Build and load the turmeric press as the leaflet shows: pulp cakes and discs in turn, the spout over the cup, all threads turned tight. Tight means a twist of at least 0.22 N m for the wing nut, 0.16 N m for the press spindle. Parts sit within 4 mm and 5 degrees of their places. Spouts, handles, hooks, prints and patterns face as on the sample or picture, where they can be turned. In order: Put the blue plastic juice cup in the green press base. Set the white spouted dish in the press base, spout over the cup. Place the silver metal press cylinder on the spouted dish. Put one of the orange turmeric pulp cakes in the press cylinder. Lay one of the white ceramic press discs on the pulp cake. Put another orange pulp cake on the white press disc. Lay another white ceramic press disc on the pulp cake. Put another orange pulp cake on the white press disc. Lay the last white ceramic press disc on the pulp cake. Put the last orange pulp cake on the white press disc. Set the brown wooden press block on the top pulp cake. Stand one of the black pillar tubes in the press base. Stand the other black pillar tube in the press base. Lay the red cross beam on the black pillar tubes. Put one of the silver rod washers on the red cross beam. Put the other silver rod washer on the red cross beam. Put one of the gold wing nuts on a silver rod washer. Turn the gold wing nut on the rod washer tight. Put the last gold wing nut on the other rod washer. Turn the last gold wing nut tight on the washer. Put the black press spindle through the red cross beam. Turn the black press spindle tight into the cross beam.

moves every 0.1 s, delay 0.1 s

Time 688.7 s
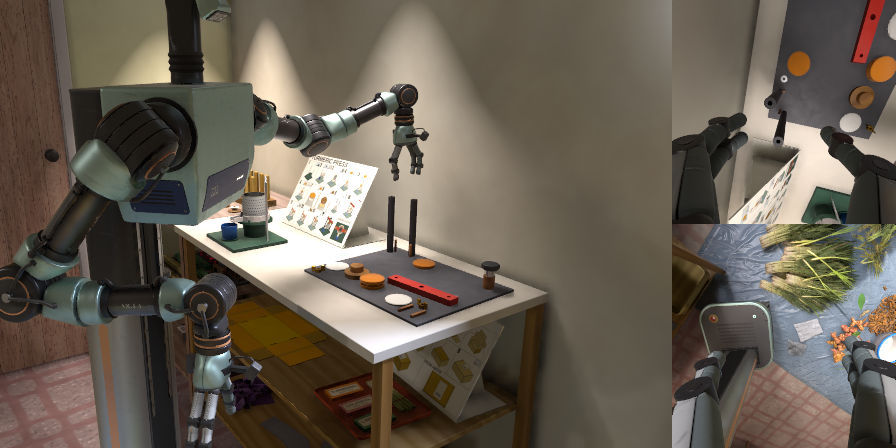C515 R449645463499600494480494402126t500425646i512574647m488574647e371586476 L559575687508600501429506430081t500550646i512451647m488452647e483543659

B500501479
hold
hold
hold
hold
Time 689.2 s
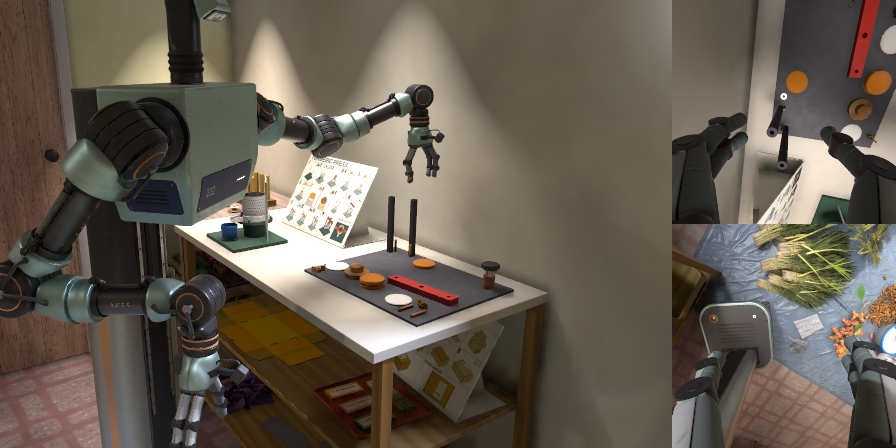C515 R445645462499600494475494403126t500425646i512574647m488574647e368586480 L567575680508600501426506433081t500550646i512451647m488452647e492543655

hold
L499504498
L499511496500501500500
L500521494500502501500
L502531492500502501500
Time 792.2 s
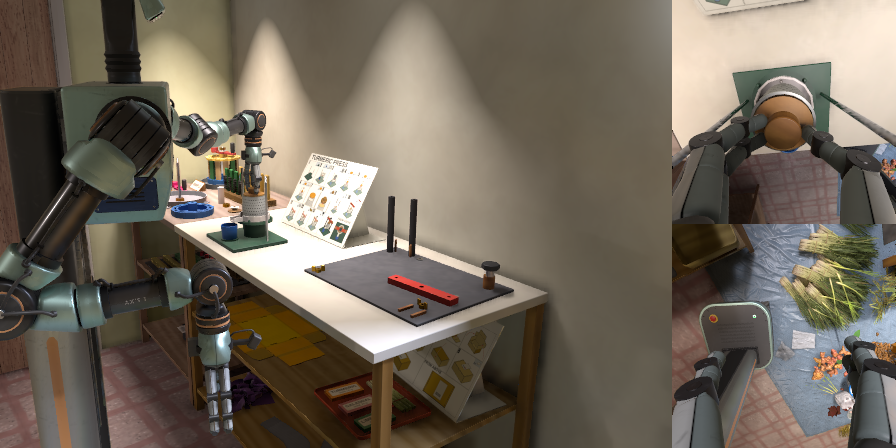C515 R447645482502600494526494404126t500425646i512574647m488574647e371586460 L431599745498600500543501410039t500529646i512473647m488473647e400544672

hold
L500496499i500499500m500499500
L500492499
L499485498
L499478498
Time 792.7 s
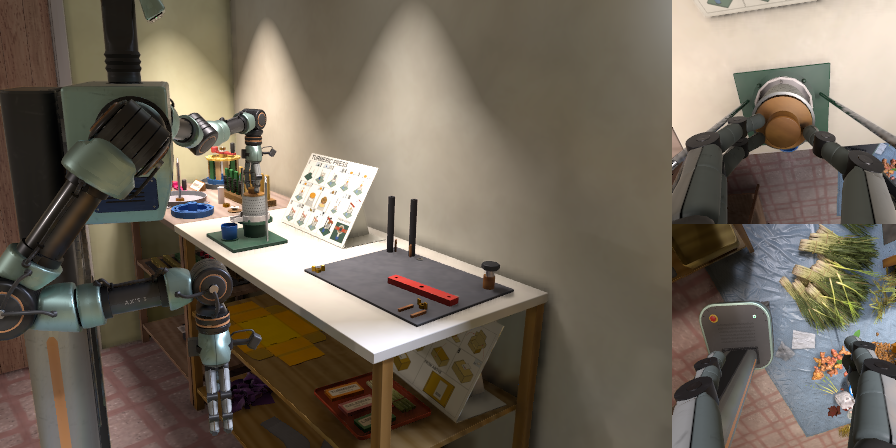C515 R447645482502600494526494404126t500425646i512574647m488574647e371586460 L431596745498600500543501410042t500530646i512471647m488471647e400543672

L499477499
L499482499
L499489498
hold
hold
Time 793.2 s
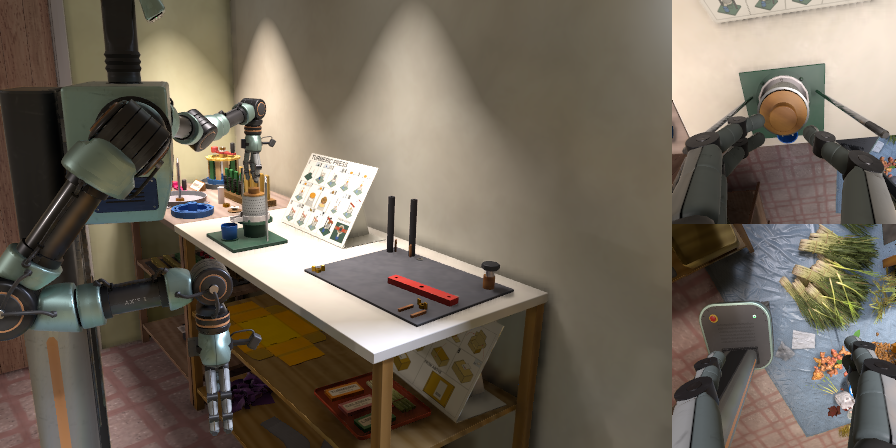C515 R447645482502600494526494404126t500425646i512574647m488574647e371586460 L431589745498600500543501410042t500530646i512471647m488471647e399541673

hold
hold
L502495497t500496500i500504500m500504500
L505490495t500495499i500503499m500504499
L510483492t500497500i500503500m500503500
L516478488501499499500t500495499i500504499m500504499
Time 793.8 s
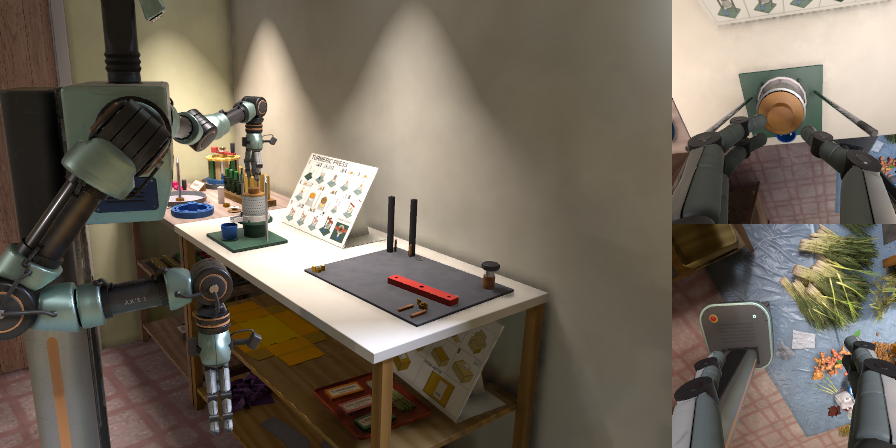C515 R447645482502600494526494404126t500425646i512574647m488574647e371586460 L433586744498600500542501409035t500526645i512474646m488474646e400541673

L522474483t500491498i500507499m500507499
L526476480501498499500t500501500i500500501m500500501
L530492479501498498500i500498501m500498501
L530512479
L524523483500499499500
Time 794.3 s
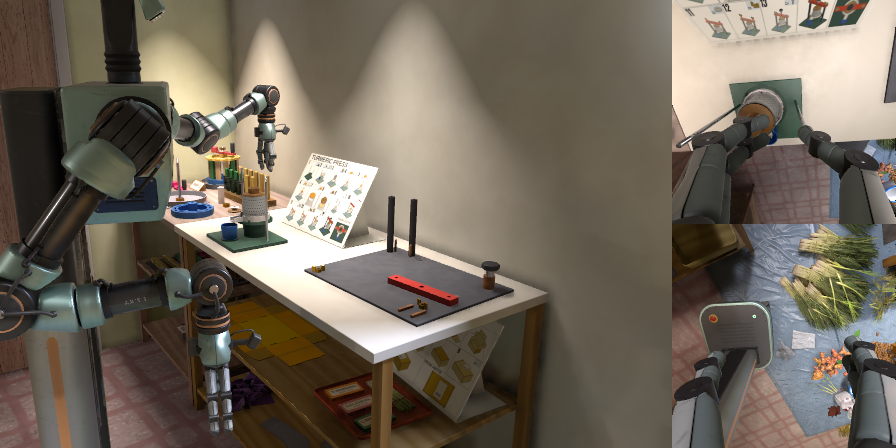C515 R447645482502600494526494404126t500425646i512574647m488574647e371586460 L447580734500600502545502411033t500525645i512475647m488476647e402545672

L518523486
L511517491500499499500
L506510494
L502503496
hold
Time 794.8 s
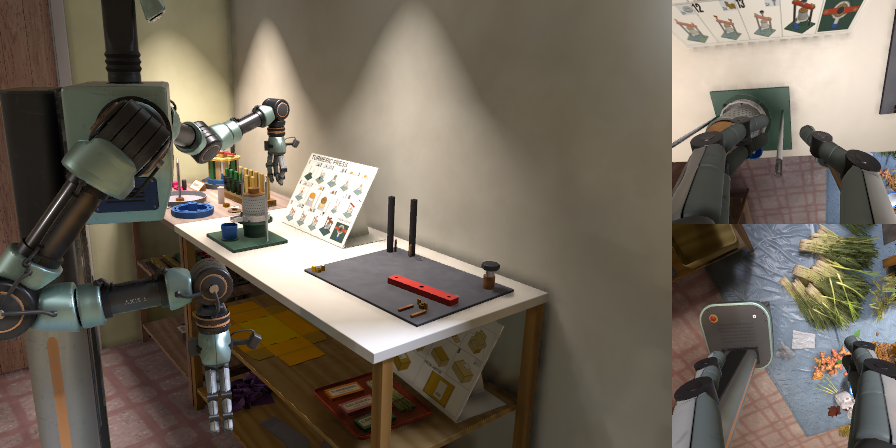C515 R447645482502600494526494404126t500425646i512574647m488574647e371586460 L454589730501600502546501411034t500526645i512475647m488475647e403549670

hold
hold
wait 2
L499498500
hold
hold
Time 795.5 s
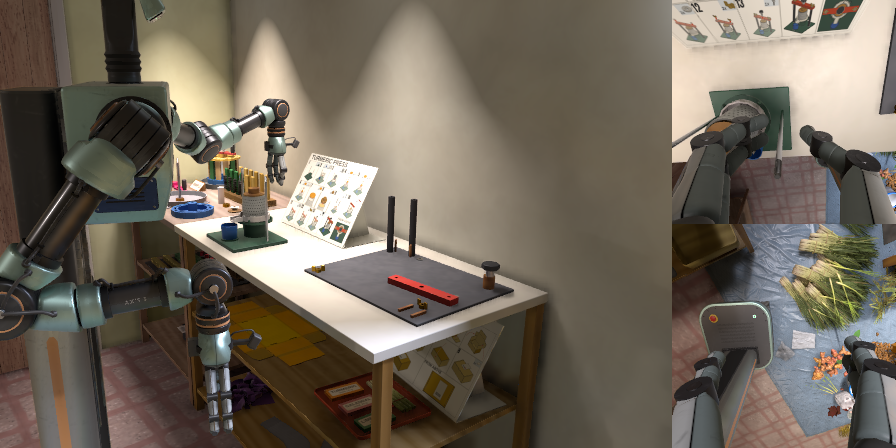C515 R447645482502600494526494404126t500425646i512574647m488574647e371586460 L453589730501600502546501411034t500526645i512475647m488475647e403550670

hold
B504501500
B515505500
B530511500
B544516500
B550518500
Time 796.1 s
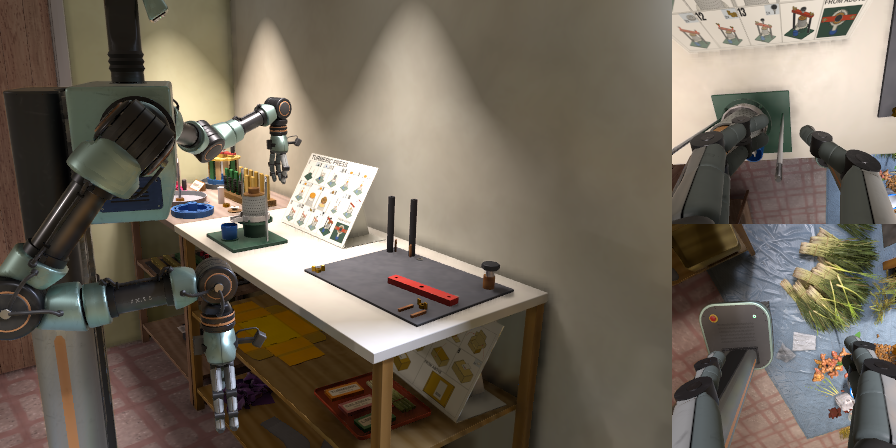C515 R453644486503600495526494404126t500425646i512574647m488574647e381586466 L459587734502600502546501411034t500526645i512475647m488475647e413550676

B550517500
B542515500
B529510500
B513505500
hold
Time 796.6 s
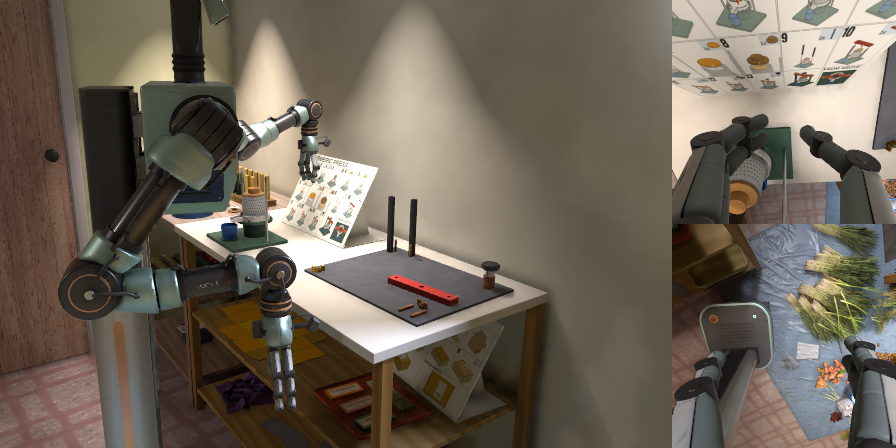C515 R475645500501600494526494404126t500425646i512574647m488574647e397585477 L481589749501600502546501411034t500526645i512475647m488475647e429550688

hold
hold
hold
hold
hold
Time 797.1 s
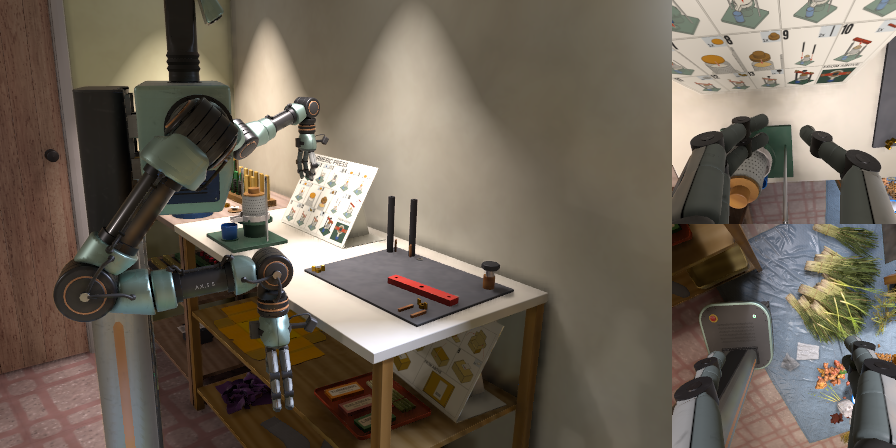C515 R473645499502600494526494404126t500425646i512574647m488574647e397586477 L479588748501600502546501411034t500526645i512475647m488475647e429550687

hold
hold
hold
L504499496
L511499492
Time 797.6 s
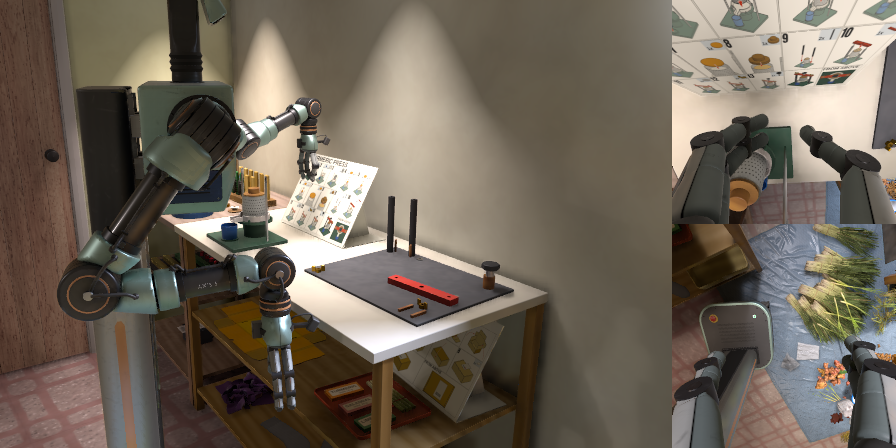C515 R473645499502600494526494404126t500425646i512574647m488574647e397586477 L479588748501600502546501411034t500526645i512475647m488475647e429550688

L521499485501499499500
L529498479501498498500
L537498474501498498500
L543497470501497498500
L546498468501497498500
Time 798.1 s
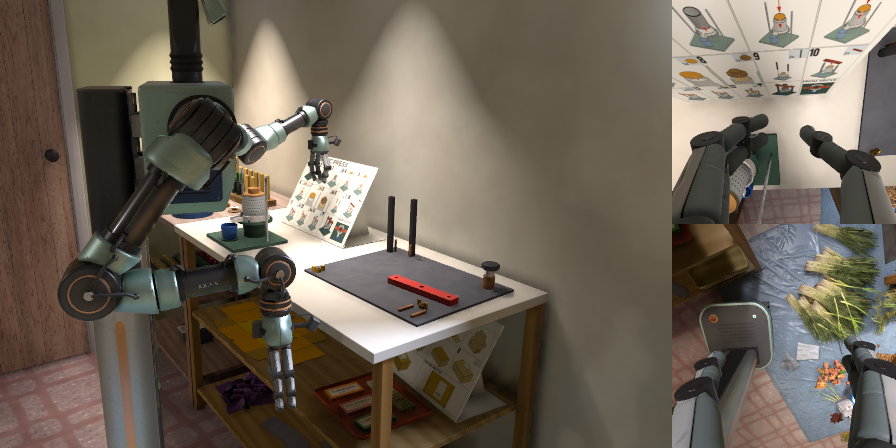C515 R473645500502600494526494404126t500425646i512574647m488574647e397586477 L494588738504600503548501412034t500526645i512475647m488475647e439554683

L546498468501497498500
L545498468501498498500
L545497468501498497500
L545498469501497497500
L545498469501497498500
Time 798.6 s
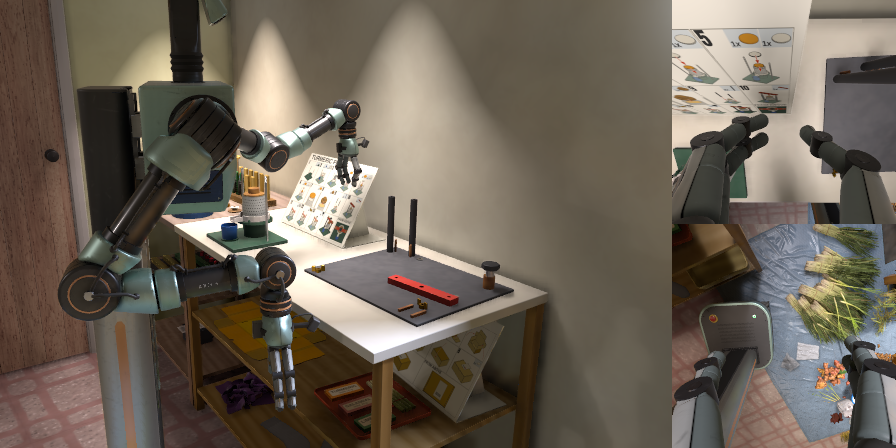C515 R474645500502600494526494404126t500425646i512574647m488574647e397586478 L519588722507600505553500415034t500526645i512475647m488475647e457557672

L545498469501498498500
L544498469502498498500
L539498472502498498500
L532498476501498498500
L522498484
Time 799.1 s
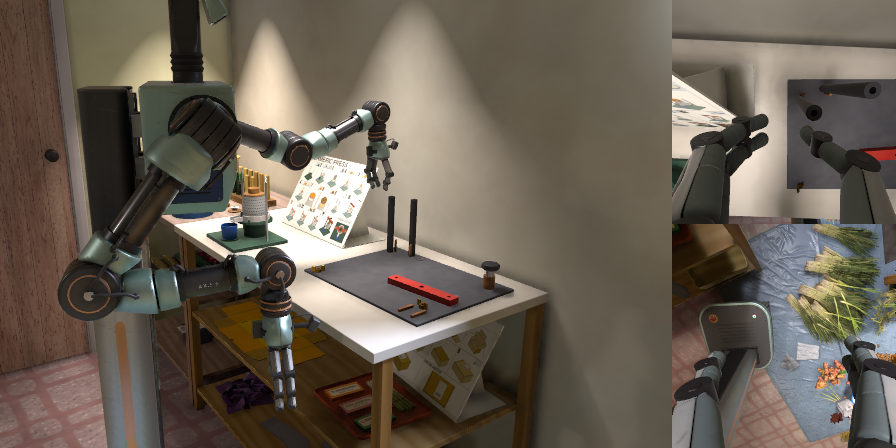C515 R474645499502600494526494404126t500425646i512574647m488574647e397586478 L542588706510599508556501417034t500526645i512475647m488475647e473552660

L513498490500499499500
L505499496
L501500498500500499500
hold
hold
